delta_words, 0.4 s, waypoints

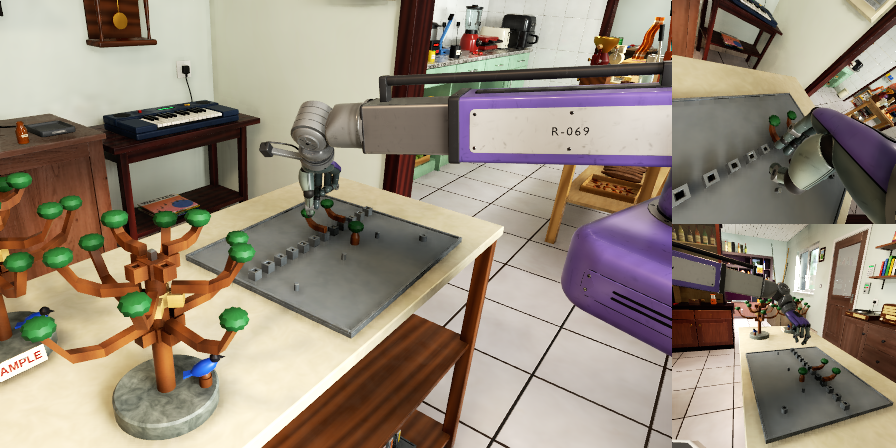R -30 405 961, 1 100 3, 8 -3 100, 20, tips 15 30 122, 24 65 123, 7 65 123, -8 32 78, -18 32 70. Base. Camera 531, 2 42 91, 100 -5 0

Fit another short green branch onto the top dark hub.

R right 21 down 60 away 89 tipnear 2 cw 29 close 1t500500500i500501500r500500500l500500500 B500500500
